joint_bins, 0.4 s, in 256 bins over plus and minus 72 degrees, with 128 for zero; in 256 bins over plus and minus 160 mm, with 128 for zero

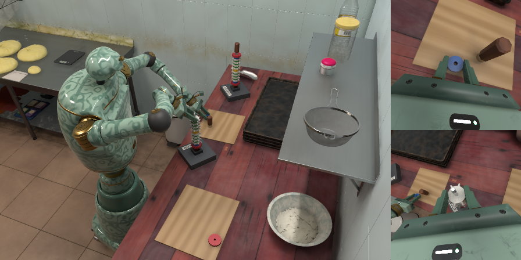R joints 113 5 -103 113 84 -96 -47, 466 67 1082, 70 15 -70, 21 -98 0, 37. L joints 53 72 -85 101 28 -25 -112, 506 387 829, 68 -14 -72, -20 -98 1, 34. Torso joints 346. Base. Camera 614 -1205 2120, -9 75 -66, 100 8 -4

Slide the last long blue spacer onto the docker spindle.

128 128 128 128 128 128 128 147 128 128 128 128 128 128 128 71 128 128 128 128
